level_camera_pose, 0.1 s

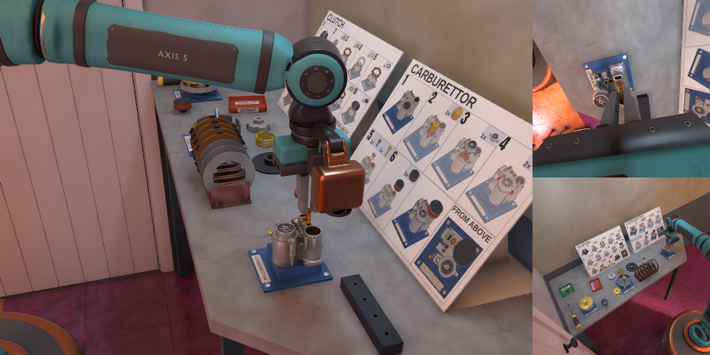R 68 459 706, 0 100 0, 96 0 27, 10. Camera 581, 0 50 87, 100 0 0
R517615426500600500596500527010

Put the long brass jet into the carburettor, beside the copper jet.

R517617426500600500596500527000
